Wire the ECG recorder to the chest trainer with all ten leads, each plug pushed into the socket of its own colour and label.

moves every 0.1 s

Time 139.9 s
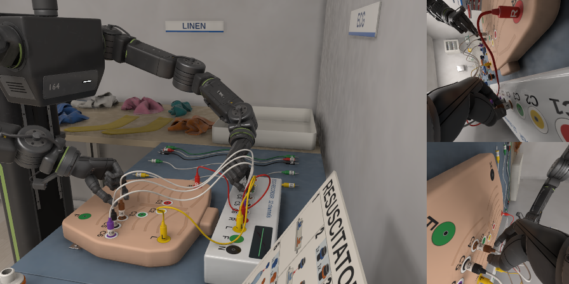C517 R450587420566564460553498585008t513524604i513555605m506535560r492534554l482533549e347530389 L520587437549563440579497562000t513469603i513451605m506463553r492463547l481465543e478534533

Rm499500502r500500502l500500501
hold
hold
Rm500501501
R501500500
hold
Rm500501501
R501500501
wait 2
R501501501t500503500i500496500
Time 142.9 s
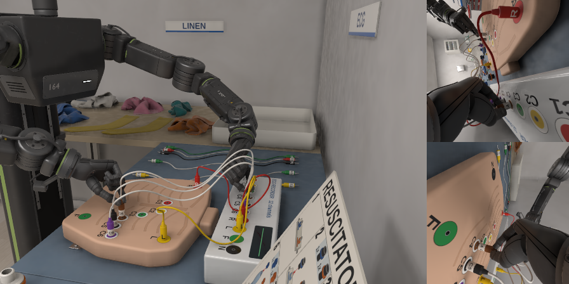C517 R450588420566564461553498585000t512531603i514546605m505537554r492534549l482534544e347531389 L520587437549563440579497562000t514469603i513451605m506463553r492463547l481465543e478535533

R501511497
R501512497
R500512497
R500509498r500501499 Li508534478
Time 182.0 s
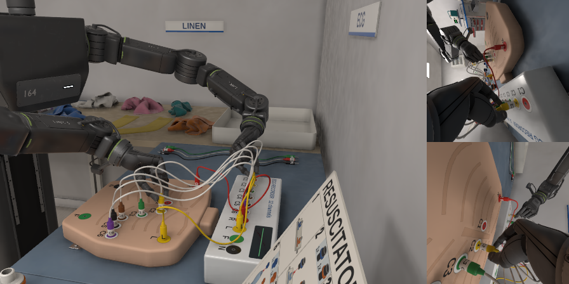C517 R470588428546565440578502562004t513528604i513552605m506538553r492536547l482535543e399532377 L523583454538562432588498547005t512473604i513448605m506463553r492464547l482465543e478528541

Rt500496500i500503500m500499505r500498505l500498504 Lm500500504r500502505l501502503
Rm500499504r500499503l500499503 Li500498500m500500503r500500504l500501503
Rm499499506r500498505l501498503 Lm500500506r500500502l500502504
Rr500499504l501500504 Lr500500502l500501503
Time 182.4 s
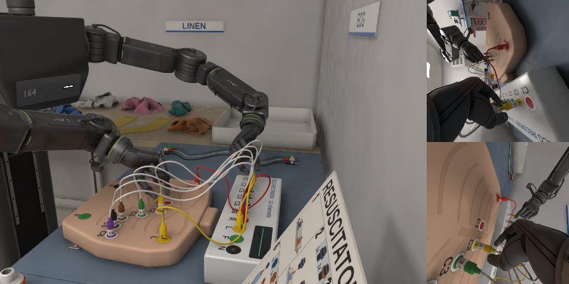C517 R470587428546565440578502562009t513524604i513555605m506537558r492535551l482533546e400532377 L523582454538562431588498547009t512476604i513445605m506463557r492465551l482466546e478528541

Rm500500504r500499504 Li500501500l501501503
Rt499504500i500495500m500500503r500500503 Lt501495500i500504500m499500503r500501504l501500502
Rl500500501 L498500500
R499501500i500495500m500500501 L498501499i500505500l500500501
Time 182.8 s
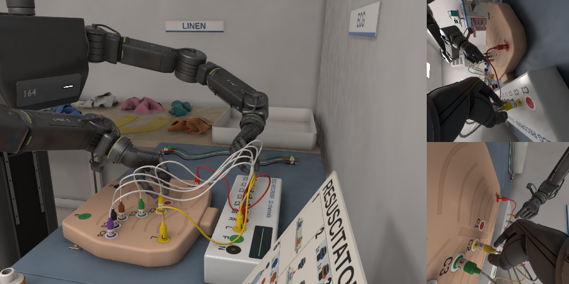C517 R470587428546565440578502562005t513526604i513552606m505536562r492534555l482533550e400532377 L523582454538562431588498547005t513473604i513448605m505464562r492466555l482467549e478528541

Rt500504500i501495500 L498502500t500496500i500505500
R498502499t500504500i500495500 L499502500t500496500i501505500
R498502499t500504500i500495500 L500502500t500498500i501505500
Ri500498500 Lt500499500i500502500
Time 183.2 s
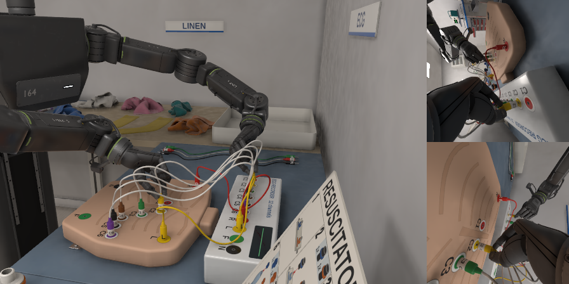C517 R470588428546565440578502562000t512530605i513548606m505536563r492534556l482533550e399532377 L523583453538562431588498547000t512470605i514452606m505464562r492466555l482467550e478528541

Rt501504499i501494498m500500499r500500499 Lt501493498i501509497m500500499r500500499l500500499
Rt502509497i502488495m500500497r500500498l500500498 Lt502486495i502515494m500500497r500500497l501500498
Rt502515494i503483492 Lt503482493i503518492
Rt502517493i503483492m500500497r500500497l501500498 Li503516492m500500497l501500498
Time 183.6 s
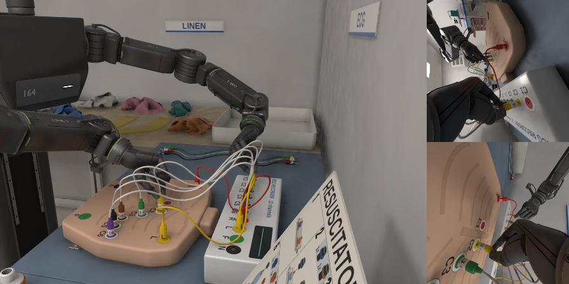C517 R470587428547565440578502562000t513531604i514546605m505537560r492534554l482533549e399532377 L523583453538562431588498547000t512469604i514454605m505463560r492466553l482467548e478528540

Rt502517493i503482492m500500497l501500498 Lt502483493i503517492m501500497r500500498l501500498
Rr500500498 Lr500500498
Rm500500497r500500498l500500498 Lm500500497r500500498l500500498
Rr500500498l500500498 Lr500500498l500500498
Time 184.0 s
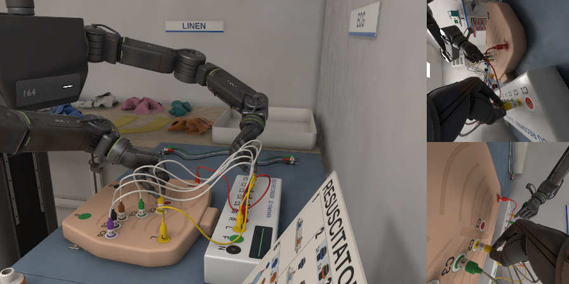C517 R470588428547565440578502562000t512532604i514545605m505537557r492534552l483533546e399532377 L523583453538562431588499547000t513468604i515454605m506463557r492467551l483467546e478528540

hold
Rm500500498r500500498l500500498 Lm500500498r500500498l500499498
R499503499 L500503501
R500505498 L501505501
R500507497m500501498r500501498l500501499 L502506501m500499498r500499499l500499499
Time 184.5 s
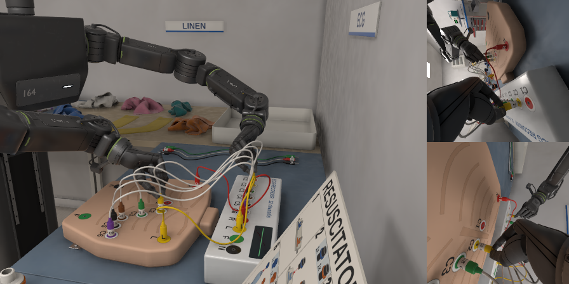C517 R470588428547565440578502562000t512532604i514545605m506537555r492534549l482533544e399532377 L523583453538562431588499547000t512468604i514454605m505463554r492467549l482466544e478528540

R500509497 L502508501
R500510497 L502509501
R499511497 L502509500
R499511497r499501499l500501500 Lr499499499l500499499
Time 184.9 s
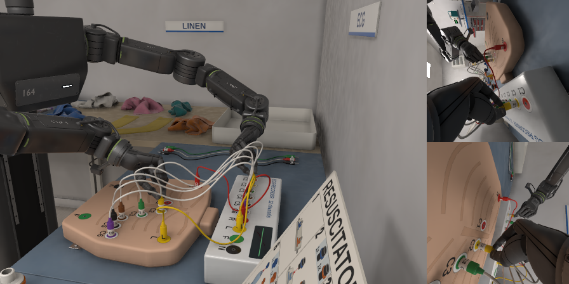C517 R470588428547564440578501562000t512532604i514545605m506538553r492535548l482534543e399533377 L523584454538562431588499547000t512468604i514454605m505462553r492466548l482466543e478529539

hold
hold
R499503499r500501500 L500503500r500499500
R499500500t502512495i502487494m500500501r500500501 L499500500t502488496i502513495m500500501r500499501l500500501
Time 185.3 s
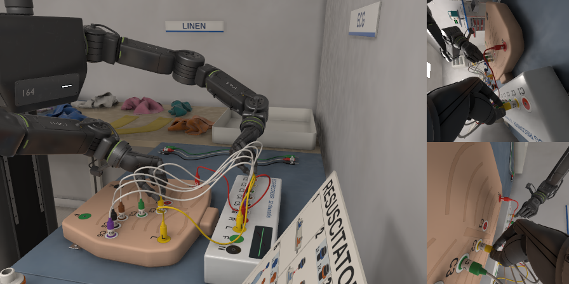C517 R470589428547564440578501562000t512532604i514545605m506538553r491536547l482535543e399533377 L523584454538562431588499547000t512468604i514454605m505462553r491465547l482465542e478529539

R499499500t501500499i500500499m500499504r500499503l500500502 L499499500t501500499i500500499m500502503r500500503l501501503
R498499500t500489500i499513500m500499507r500498507l501498505 L498499501t501512500i499488500m500501507r500502506l500501504
R495496503t500486501i499516501m500499504r500499505l500499504 L497496504t500515500i499485500m500501508r500501504l500502504
R492491508t500486501i499517500 L494491509501500499500t500515501i499484501l500501502
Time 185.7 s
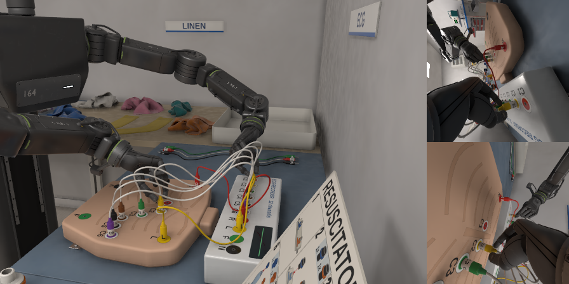C517 R470589428546565440578502562009t512524604i513555605m506537559r492534553l482533547e399533377 L523584454538562431588499547009t513476604i513445605m505464559r492466552l482466546e478529541

R489480516501500501500t501493501i500508500m500500502r500500502l500500501e507491502 L492482513503502497500t500507500i499492500m500500503r500500502l500500501
R486470523503499504500t500498500i500502500m500500504l500500501e510484502 L492474516505506495500t500502500i500498500l500500501
R484463529508498509500i500499500r500500502e512477502 L494469514510513490500
R484461532511497513500l500500501 L496469511515520486500r500500502l500500501
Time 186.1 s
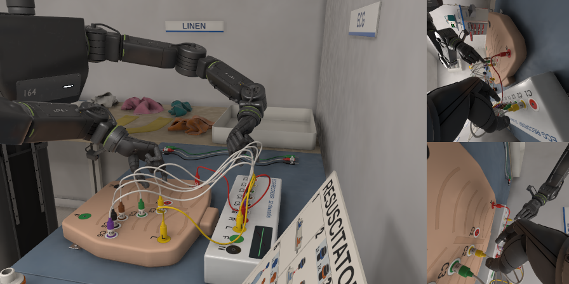C517 R466581434544569442578503563019t513517605i513562605m506536562r492534555l482534548e401529377 L521577458537564433590492542020t513483604i513438605m505464562r492466554l481466548e478522546

R484464535514496516500 L499471508519524482500l500500501
R484467538515495517500e516471507 L501474505522526480500
R484472540516495518500l501500501e517468508 L503478504523527479500l501500501
R484476541516495518500e517470510 L504481503523527479500
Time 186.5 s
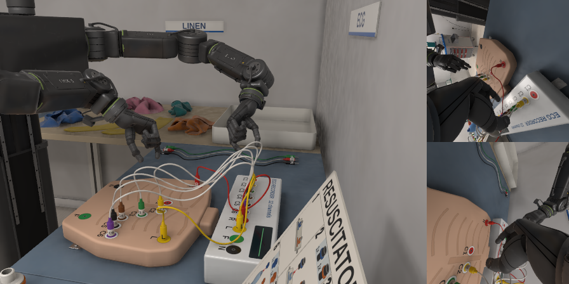C517 R461571446533584456574507567019t512517604i513562605m506537562r491534555l482533549e406520379 L521569460533571438593466511020t513483604i513438605m505464562r492466555l481466549e480511541

R484481542516495518500 L504485502523527479500
R485484542516495518500l500499501 L504488500522527479500
R485489542516495518500 L504492499522527479500l500501501
R486492540515496517500 L504494499521526480500e496476466
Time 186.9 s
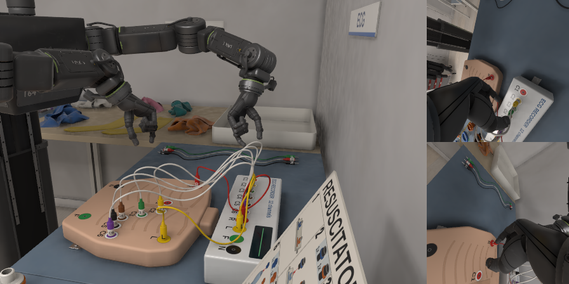C517 R455566460516595473568509573019t512517604i513562605m506537562r492534555l482533550e411515383 L523565461532578446581448473020t513483604i513438605m505464562r492466555l482467549e480503531

R489495533512497514500 L504497499517521484500e496481470
R492497524509498510500 L502498500512515488500e497486479
L501499500507508493500
R497500506
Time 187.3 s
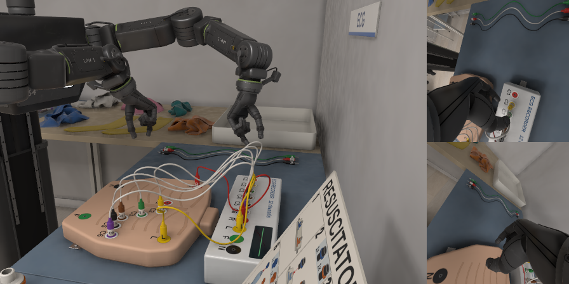C517 R452565469504599483565510576019t512517604i513562605m506537562r492534555l482532550e415516387 L524565461534581452565443450020t513483604i513438605m505464562r492466555l482467550e479498525

hold
hold
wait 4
R499500501
hold
